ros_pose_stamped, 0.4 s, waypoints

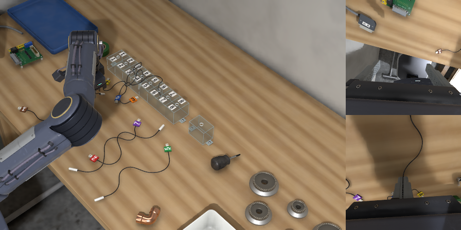R 559 -125 48, 11 10 -99, 22 97 13, 0. L 409 180 150, 0 0 -100, 0 -100 0, 110. Camera -227 -1017 1191, 55 41 -72, 61 -79 2
right_pose: {position: {x: 0.5587, y: -0.1253, z: 0.0476}, orientation: {x: 0.116, y: 0.990, z: 0.058, w: 0.047}}
right_gripper: {position: 0.0003}
left_pose: {position: {x: 0.4094, y: 0.1804, z: 0.1502}, orientation: {x: -1.000, y: 0.000, z: 0.001, w: 0.000}}
left_gripper: {position: 0.1100}

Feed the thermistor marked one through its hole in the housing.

right_pose: {position: {x: 0.5853, y: -0.1173, z: 0.0985}, orientation: {x: 0.326, y: 0.922, z: 0.186, w: 0.093}}
right_gripper: {position: 0.0025}
left_pose: {position: {x: 0.4094, y: 0.1804, z: 0.1503}, orientation: {x: -1.000, y: 0.000, z: 0.000, w: 0.000}}
